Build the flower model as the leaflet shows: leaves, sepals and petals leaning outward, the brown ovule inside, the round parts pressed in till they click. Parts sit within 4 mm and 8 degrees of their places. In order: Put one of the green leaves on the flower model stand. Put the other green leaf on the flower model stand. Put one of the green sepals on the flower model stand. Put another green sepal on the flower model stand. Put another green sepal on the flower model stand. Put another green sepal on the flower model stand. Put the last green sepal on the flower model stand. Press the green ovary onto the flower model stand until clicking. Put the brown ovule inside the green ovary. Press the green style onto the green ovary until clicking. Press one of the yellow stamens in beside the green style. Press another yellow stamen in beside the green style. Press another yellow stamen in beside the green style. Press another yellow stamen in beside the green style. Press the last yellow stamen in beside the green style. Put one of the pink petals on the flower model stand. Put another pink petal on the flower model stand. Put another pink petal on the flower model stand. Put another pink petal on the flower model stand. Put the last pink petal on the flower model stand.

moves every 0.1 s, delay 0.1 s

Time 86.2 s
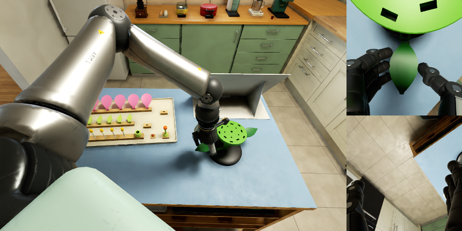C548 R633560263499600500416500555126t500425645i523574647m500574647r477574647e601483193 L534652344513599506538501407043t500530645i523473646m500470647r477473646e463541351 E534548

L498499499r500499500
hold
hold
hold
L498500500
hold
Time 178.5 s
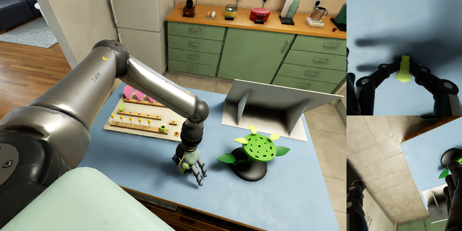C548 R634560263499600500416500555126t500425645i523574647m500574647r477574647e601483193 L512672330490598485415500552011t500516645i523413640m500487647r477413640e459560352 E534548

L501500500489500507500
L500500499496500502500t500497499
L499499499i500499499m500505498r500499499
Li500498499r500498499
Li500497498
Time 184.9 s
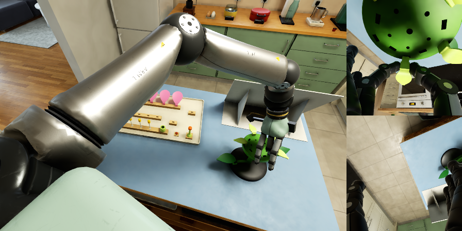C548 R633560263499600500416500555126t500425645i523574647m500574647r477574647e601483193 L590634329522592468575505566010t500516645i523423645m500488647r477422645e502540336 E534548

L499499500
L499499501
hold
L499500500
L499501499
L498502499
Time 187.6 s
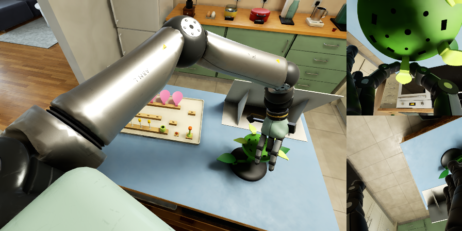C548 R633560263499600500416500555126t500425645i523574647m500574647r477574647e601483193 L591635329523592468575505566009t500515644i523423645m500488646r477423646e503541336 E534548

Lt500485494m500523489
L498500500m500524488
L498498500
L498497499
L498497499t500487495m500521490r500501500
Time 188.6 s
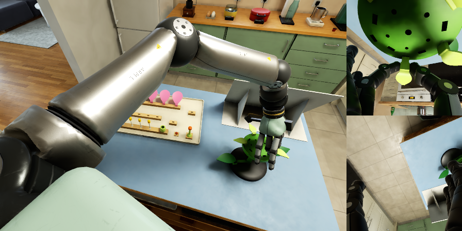C548 R633560263499600500416500555126t500425645i523574647m500574647r477574647e601483193 L591634329527589463574505567010t500516644i523423645m500488646r477423645e499542338 E534548

hold
hold
hold
hold
L497500500
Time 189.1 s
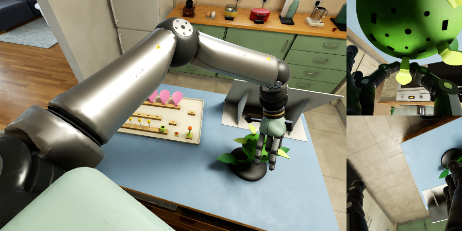C548 R633560263499600500416499555126t500425645i523574647m500574647r477574647e601483193 L591634329527589463574505567010t500516645i523423645m500488646r477423646e499543338 E534548

hold
L498500499
L499500498
hold
hold
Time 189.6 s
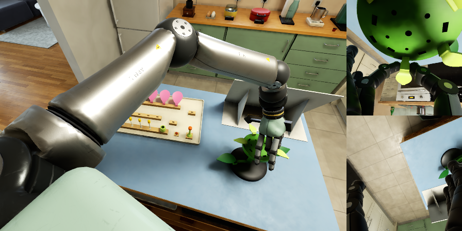C548 R633560263499600500416500555126t500425645i523574647m500574647r477574647e601483193 L591635329527589463574505567010t500516645i523423645m500488646r477423646e499543338 E534548

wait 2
L498500500
hold
L499500500
L499501499
hold
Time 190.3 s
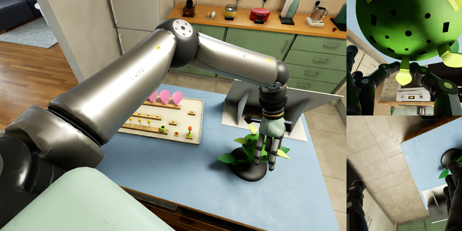C548 R633560263499600500416500555126t500425645i523574647m500574647r477574647e601483193 L591635329527589463574505567010t500516645i523423645m500488646r477423646e499543338 E534548

L498500500
hold
hold
hold
L498501499t500494498m500509497r500499499
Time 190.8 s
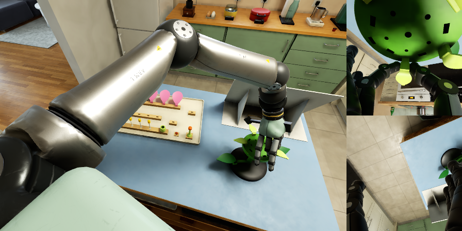C548 R633560263499600500416500555126t500425645i523574647m500574647r477574647e601483193 L591636329527589463574505567010t500516645i523423645m500488646r477423646e499543338 E534548

L499502499t500495498i500498499m500508497r500498499
L499503499t500496499i500496498m500507498r500496498
L498502500t500497499i500494497m500506498r500494497
Li500493497r500493496
L498502500t500498499i500496498m500505498r500496498
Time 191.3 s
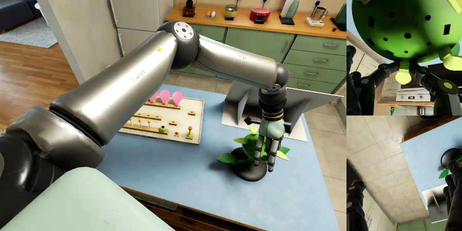C548 R633560263499600500416500555126t500425645i523574647m500574647r477574647e601483193 L591637329527589463574505567011t500515644i523419644m500487647r477419644e500544338 E534548

Lt500499500i500502501m500502500r500501501
Lt500501500i500505502m500499500r500504502
hold
Lt500502500r500503501
Lm500500499
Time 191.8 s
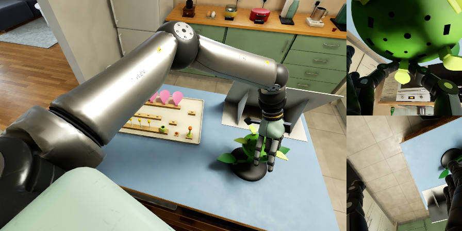C548 R633560263499600500416500555126t500425645i523574647m500574647r477574647e601483193 L591637329527589463574505567013t500515644i523420644m500485648r477419644e500544338 E534548

Lt500505501m500498500
Lt500506501m500497500
Lt500507501
Lm500499500
L498501500t500507502
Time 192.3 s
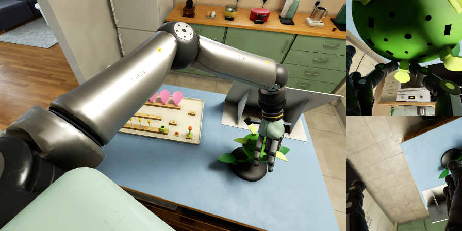C548 R633560263499600500416500555126t500425645i523574647m500574647r477574647e601483193 L591637329527589463574505567017t500517643i523420644m500482647r477421644e500544339 E534548

L498498500
L499496501t500507503
L499496501t500506502
Lt500499500i500492496m500499499r500492496
Lt500496499i500488493r500484491
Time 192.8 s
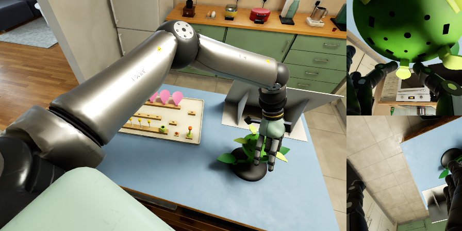C548 R633560263499600500416500555126t500425645i523574647m500574647r477574647e601483193 L591636329527589463574505567024t500524645i523420644m500482647r477421644e500544338 E534548

Li500486492r500484490
Lt500500499i500488492m500497500r500487491
L498497500t500502500i500491493r500491493
L497495501i500493494
L496492503i500495496r500497497
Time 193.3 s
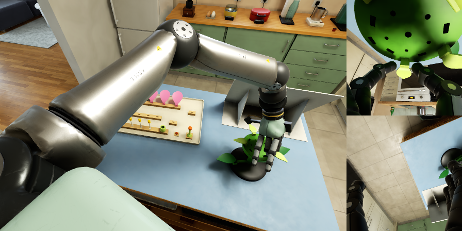C548 R633560263499600500416500555126t500425645i523574647m500574647r477574647e601483193 L591636329527589463574505567024t500522645i523403634m500480647r477401632e499543338 E534548

L495490503
L496492502i500498499
hold
hold
hold
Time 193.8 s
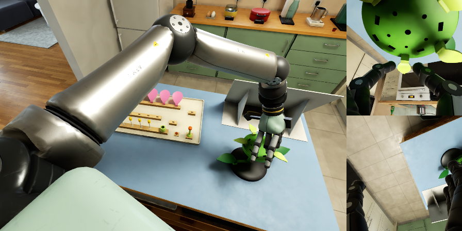C548 R633560263499600500416500555126t500425645i523574647m500574647r477574647e601483193 L590632330527589463574505567026t500523645i523397629m500479647r477398629e498541339 E534548

Lt500503501i500502501m500497501r500501501
Lt500516505i500508507m500485504r500507507
Lt500531505i500517512m500469504r500517513
Lt500544501i500524515m500456500r500524515
Lt500540496i500521511m500466497r500521511
Lt500526495m500477495r500513506
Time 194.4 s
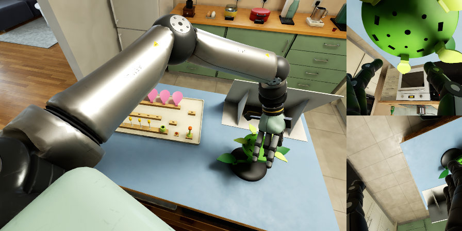C548 R633560263499600500416500555126t500425645i523574647m500574647r477574647e601483193 L590632330527589463574505567082t500549651i523413641m500449651r477413641e498541339 E534548

hold
Lt500506498
hold
Lt500498499i500504500m500503500r500504500
Lt500494499i500508500m500507500r500507500
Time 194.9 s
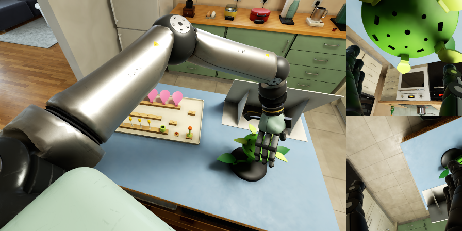C548 R633560263499600500416500555126t500425645i523574647m500574647r477574647e601483193 L590632330527589463574505567126t500575646i523425646m500427647r477426647e498541339 E534548

Lt500491499i500510500m500510500r500509500
Lt500490499i500510500m500510500r500510500
Lt500491500i500510500m500510500r500510500
Lt500492500i500510500m500510500r500511500
Lt500494500i500511500m500511500r500511500
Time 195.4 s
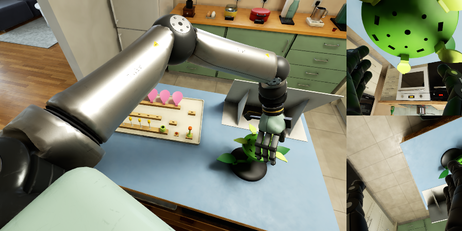C548 R633560263499600500416500555126t500425645i523574647m500574647r477574647e601483193 L590632330527589463574505567105t500563645i523440647m500440647r477440647e498541339 E534548

Lt500494500i500511500m500511500r500511500
Lt500493499i500511500m500511499r500511499
Lt500492499i500511500m500511500r500511500
Lt500491499i500511500m500511500r500511500
Lt500491500i500512500m500511500r500511500
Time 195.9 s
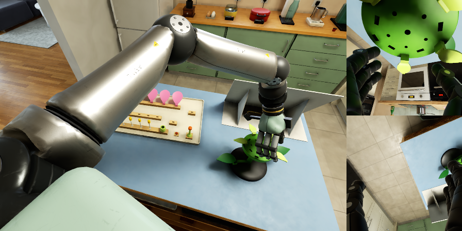C548 R633560263499600500416500555126t500425645i523574647m500574647r477574647e601483193 L590632330527589463574505567078t500553645i523457647m500457646r477457647e498541339 E534548

Lt500490500i500512500m500511500r500511500
Lt500490500i500511500m500511500r500511500
Lt500490500i500505500m500505500r500505500
Lt500490500i500504500m500504500r500505500
Lt500489500
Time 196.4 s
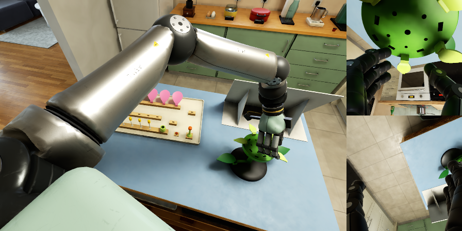C548 R633560263499600500416500555126t500425645i523574647m500574647r477574647e601483193 L590632330527589463574505567050t500540645i523472647m500472647r477472647e498541339 E534548

Lt500497500m500502500
Lt500487497i500508498m500508498r500508498
Lt500498500i500501500m500501500r500501500
Lt500496500r500499500
Li500497501
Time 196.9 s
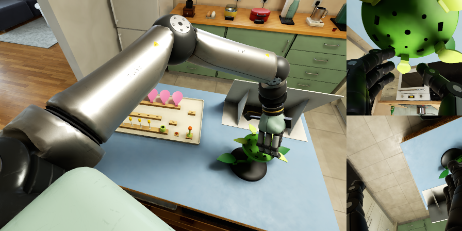C548 R633560263499600500416500555126t500425645i523574647m500574647r477574647e601483193 L590632330527589463574505567033t500528644i523478646m500477646r477478646e498541339 E534548

hold
hold
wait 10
L494494502500498500500
L486485506500495500500
L474482513501491501500
